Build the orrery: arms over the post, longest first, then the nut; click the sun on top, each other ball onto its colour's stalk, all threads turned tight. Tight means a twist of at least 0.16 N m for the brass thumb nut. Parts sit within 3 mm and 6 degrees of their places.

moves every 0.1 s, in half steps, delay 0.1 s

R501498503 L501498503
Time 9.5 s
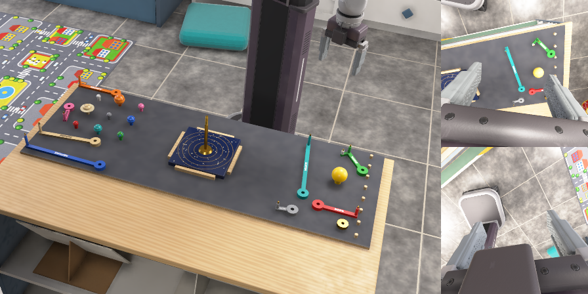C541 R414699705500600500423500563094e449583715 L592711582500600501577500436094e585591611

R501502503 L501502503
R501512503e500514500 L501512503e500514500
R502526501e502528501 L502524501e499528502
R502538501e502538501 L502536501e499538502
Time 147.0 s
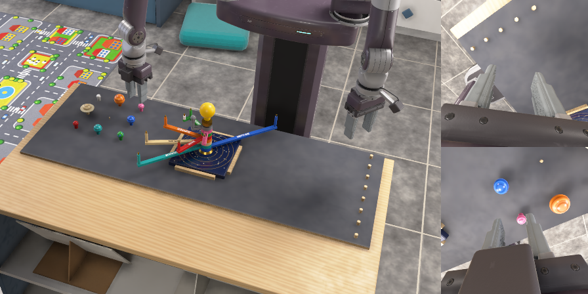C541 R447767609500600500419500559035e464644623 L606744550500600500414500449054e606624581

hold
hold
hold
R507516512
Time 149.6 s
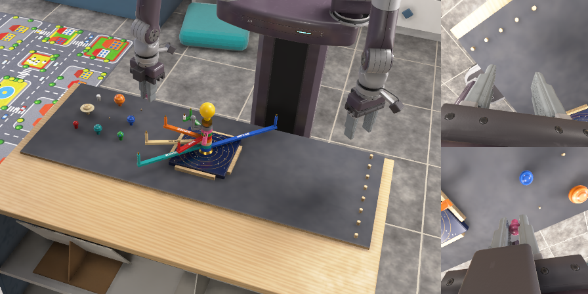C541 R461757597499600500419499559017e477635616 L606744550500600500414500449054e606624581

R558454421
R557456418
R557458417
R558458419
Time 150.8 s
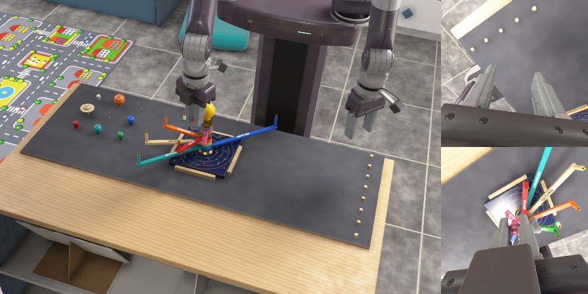C541 R496741547499600501419499559017e505637597 L606744549500600500414500450054e606624581

R505528494
R500510500
hold
hold
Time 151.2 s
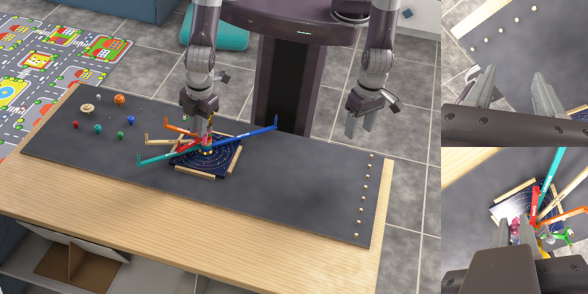C541 R497745546500600500419500559017e506640595 L606744550500600500414500450054e606624581

hold
hold
R501498503
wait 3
R508502515
R518506526
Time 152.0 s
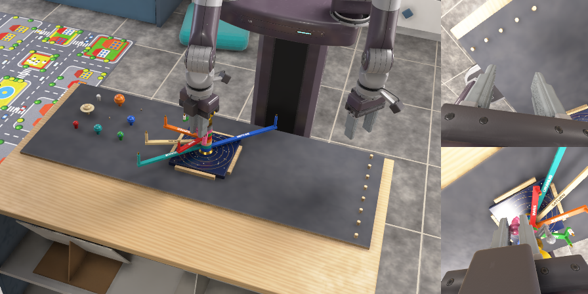C541 R497745546500600500419500559017e506639595 L606744550500600500414500450054e606624581

R518508526
R510510516
R505516509
R500516504
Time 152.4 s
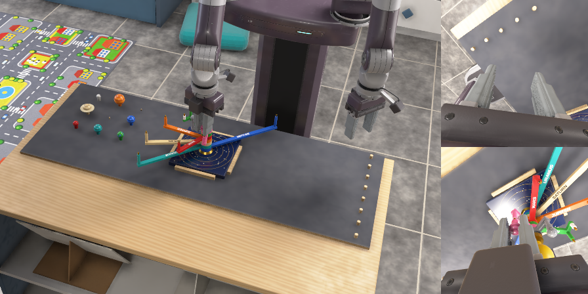C541 R501748550500600500419500559017e507639596 L606744550500600500414500450054e606624581

R499510502
hold
hold
hold
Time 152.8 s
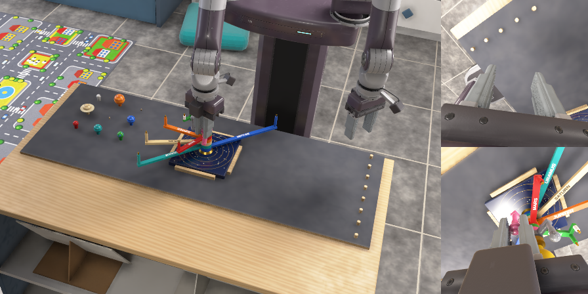C541 R501750550500600500419500559017e507640595 L606744550500600500414500450054e606624581

hold
R499502502
R499508502
R499512502
R498514504
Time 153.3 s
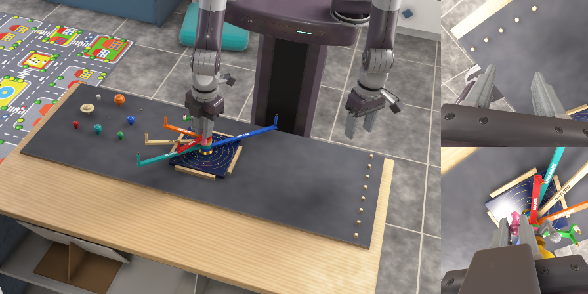C541 R501750550500600500419500559017e507641595 L606744550500600500414500450054e606624581

R498514504
hold
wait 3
R498508504
R498502504500500500513
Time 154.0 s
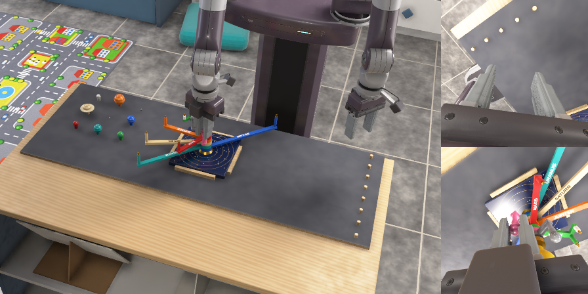C541 R501750550500600500419500559017e507641595 L606744550500600500414500450054e606624581

R498500504
hold
hold
R501492503
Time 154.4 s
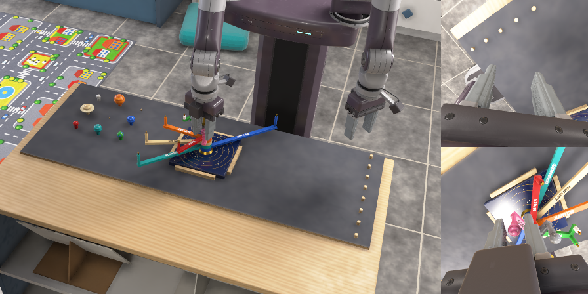C541 R500751550500600500419500559030e507640595 L606744550500600500414500450054e606624581

R502470501
R496448503
R485442513
R467450528
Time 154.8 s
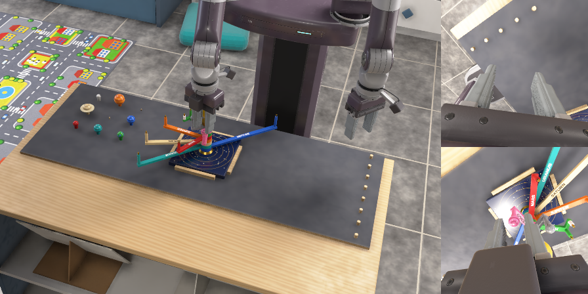C541 R499742551500600500419500559030e507634599 L606744550500600500414500450054e606624581

R443474546500502500500
R424498561500504500500
R414514570
R414520570502502501500
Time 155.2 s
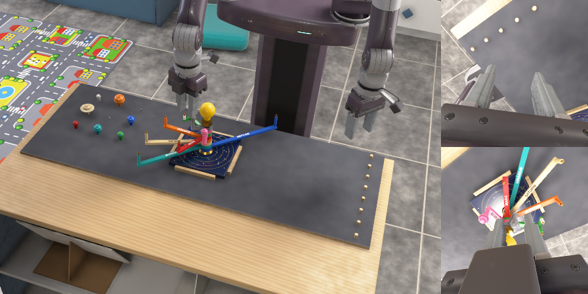C541 R484740563500600499420501560030e498629605 L606744550500600500414500450054e606624581

R414524570502504501500
R414526570
R414526570499502502500
R415526570499502502500
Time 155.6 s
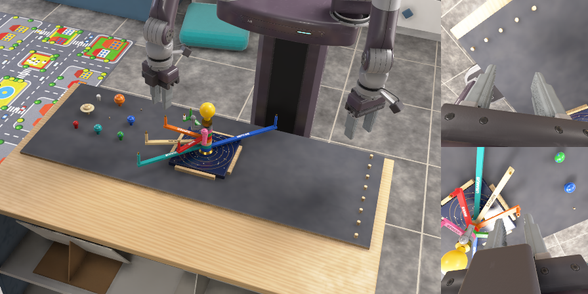C541 R466745577500600499421501562030e485630611 L606744550500600500414500449054e606624581

R416526569502504501500
R414528570502504501500
R415528568
R416528569501502503500
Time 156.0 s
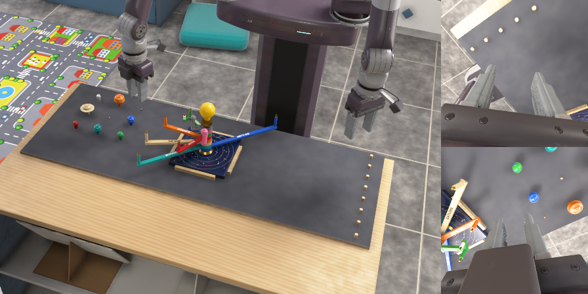C541 R447751592501600500423501563030e472635618 L606744550500600500414500450054e606624581

R414526570501504503500
R415526568
R416528569499502502500
R415530568499504502500
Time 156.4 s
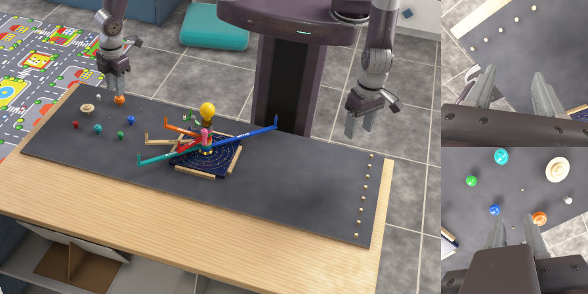C541 R429757606501600499424501565030e460641627 L606744550500600500414500450054e606624581

R417530567
R421534564502502501500
R437534550501502503500
R457532535501502503500
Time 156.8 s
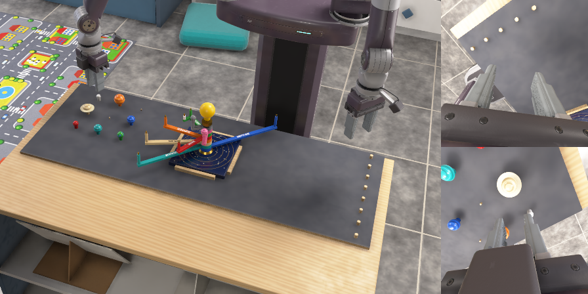C541 R412764619501600499426501567030e450652636 L606744550500600500414500449054e606624581

R480518519
hold
hold
hold
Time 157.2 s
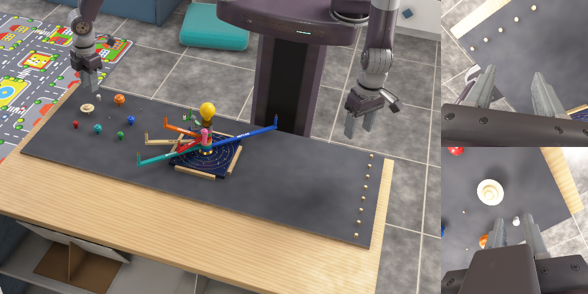C541 R409767622500600500426500567030e449654637 L606744550500600500414500449054e606624581

hold
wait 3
R503498499
hold
hold
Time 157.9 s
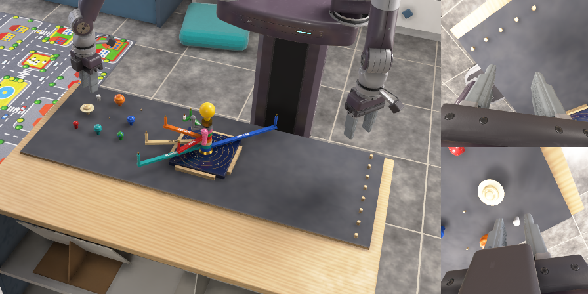C541 R409767621500600500426500567030e449654637 L606744550500600500414500450054e606624581

hold
R512514512
R520530523
R522542524
R516546518
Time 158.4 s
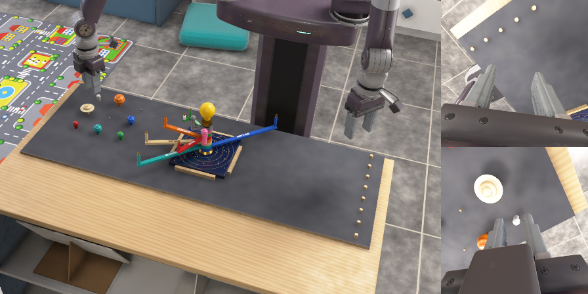C541 R412772624500600500426500567030e448658638 L606744550500600500414500450054e606624581

R510540511
R505530504
R502516501
hold
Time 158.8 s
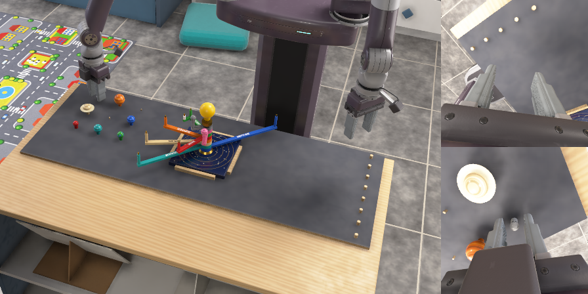C541 R413780626500600500426500567030e447663638 L606744550500600500414500450054e606624581

hold
R502496501500502500470
hold
hold
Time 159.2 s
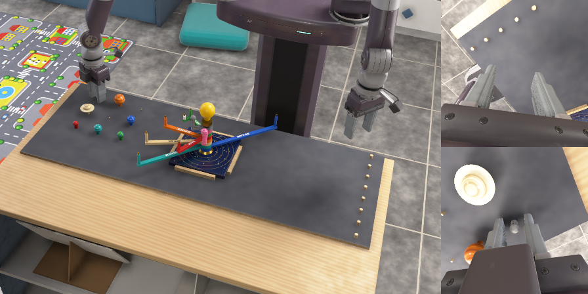C541 R413780626500600500426500568013e447663638 L606744550500600500414500449054e606624581

R502498501
hold
hold
R504474500
R509448495
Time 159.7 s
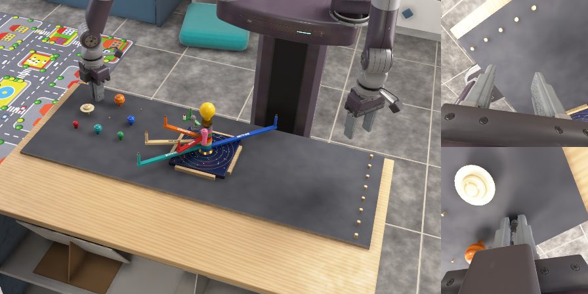C541 R413778626500600500426500568012e447661638 L606744550500600500414500450054e606624581

R530432479
R554428461500500500500
R573436449
R583450442
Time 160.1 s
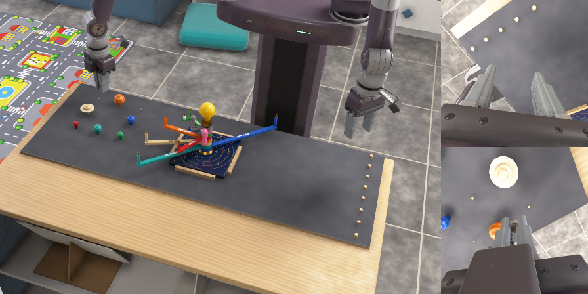C541 R423764618499600500426499568012e455647633 L606744550500600500414500449054e606624581

R587462438
R589468434
R588472436
R590474437
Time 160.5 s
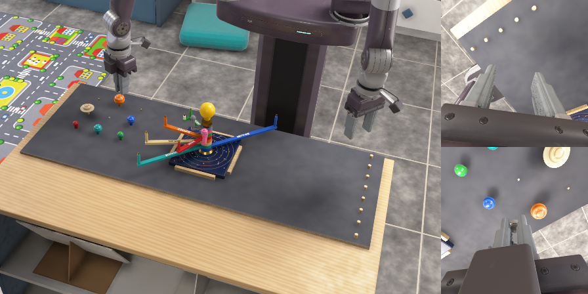C541 R442757604499600500426499568012e467638624 L606744550500600500414500450054e606624581

R591474435
R589474434
R589476434
R591478435501502498500
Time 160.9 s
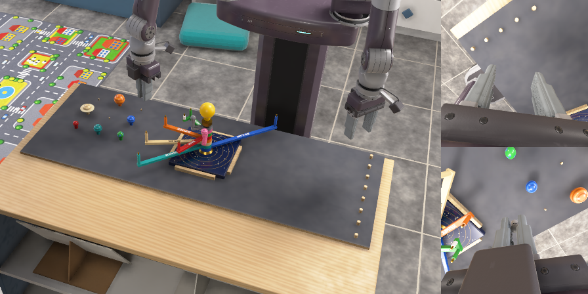C541 R461752590499600500426499568012e480633615 L606744550500600500414500450054e606624581

R589478434
R588484436
R571494448
R551504462
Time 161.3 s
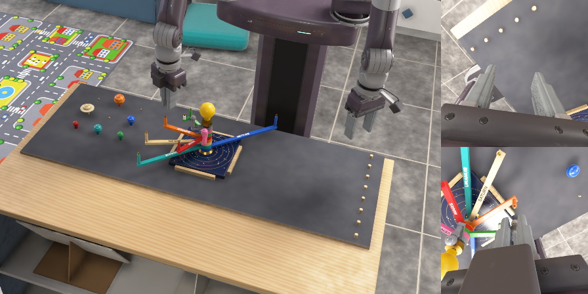C541 R478749577499600501427499568012e493631608 L606744550500600500414500450054e606624581

R527506480
R510502494498500499500
hold
hold
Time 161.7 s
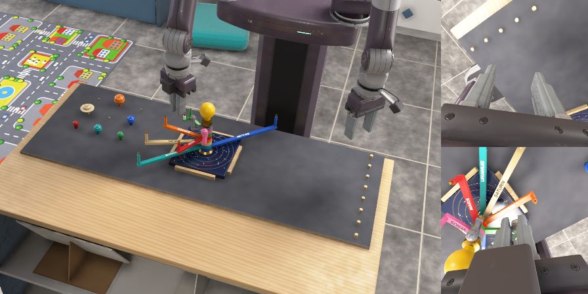C541 R482750574500600500427500568012e495632606 L606744550500600500414500450054e606624581

hold
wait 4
R498498504
hold
hold
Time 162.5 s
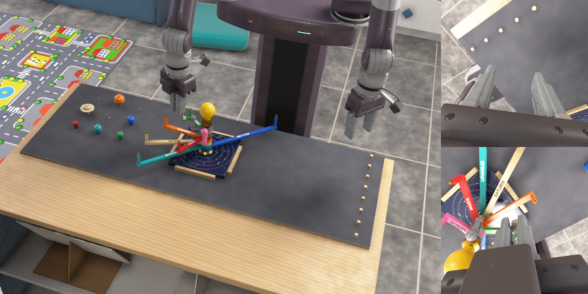C541 R482750574500600500427500568012e494632606 L606744550500600500414500450054e606624581

hold
R511504514
R522508524
R520510523
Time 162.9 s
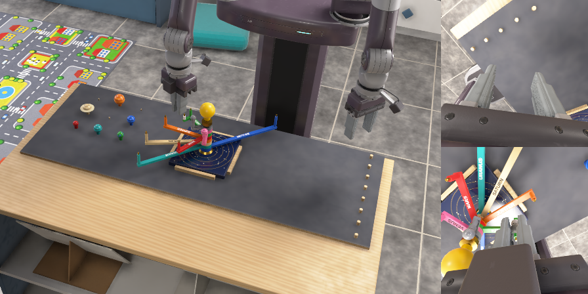C541 R484751577500600500427500568012e495632607 L606744550500600500414500450054e606624581

R511512514
R506516507
R501516503
R501510503
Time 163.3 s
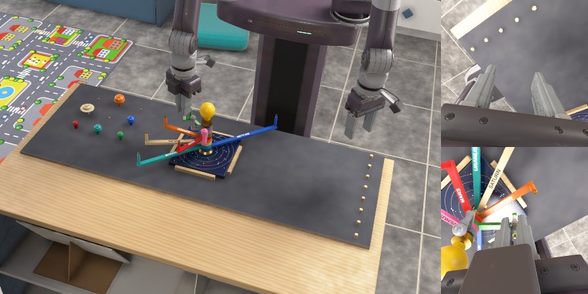C541 R485755578500600500427500568012e496634606 L606744550500600500414500450054e606624581

hold
hold
R499498502
hold
hold
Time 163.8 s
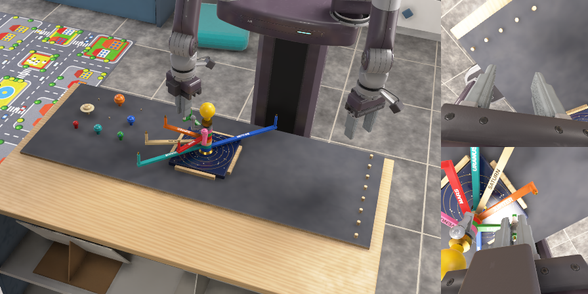C541 R485755578500600500427500568012e496634605 L606744550500600500414500450054e606624581

R499504502
R499508502
R499512502
R499514502
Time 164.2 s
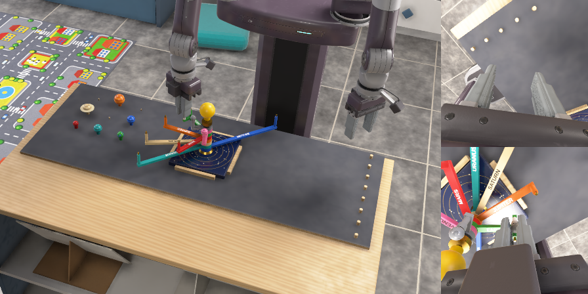C541 R485756578500600500427500568012e495635605 L606744550500600500414500450054e606624581

hold
hold
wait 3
R499508502
R498500504500500500512
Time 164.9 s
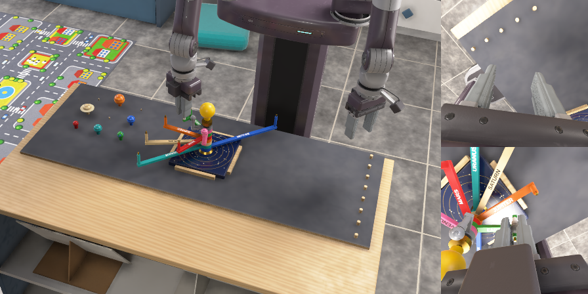C541 R486756578500600500427500568012e495635605 L606744550500600500414500450054e606624581

hold
R499498502
hold
R501492503
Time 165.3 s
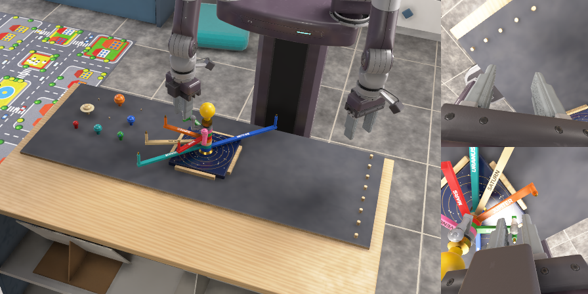C541 R485756578500600500427500568024e495635605 L606744549500600500414500450054e606624581

R495470502
R480450499500502500503
R446464497500504500500
R412492494500504500504
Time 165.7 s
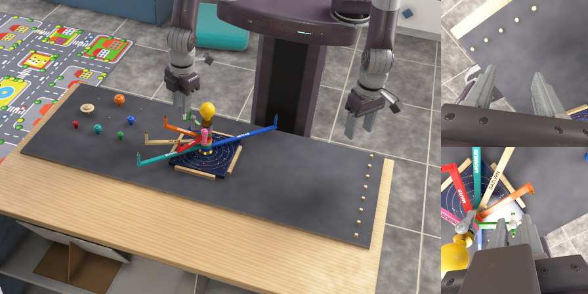C541 R482749578500600500428500569027e493630609 L606744550500600500414500450054e606624581

R395518492500506500500
R394536489500506500500
R398546491500504500500
R400548492499504502505
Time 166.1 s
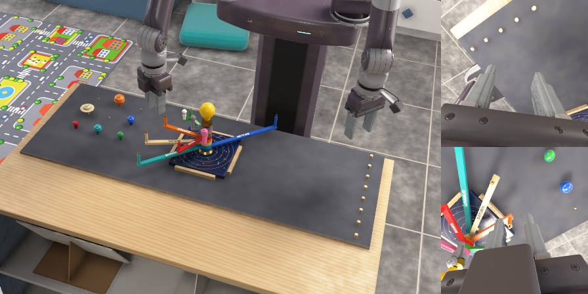C541 R460754576501600500430500572030e479640608 L606744550500600500414500450054e606624581

R400548492498506504500
R403548494499506502500
R420540495499504502500
R440530496
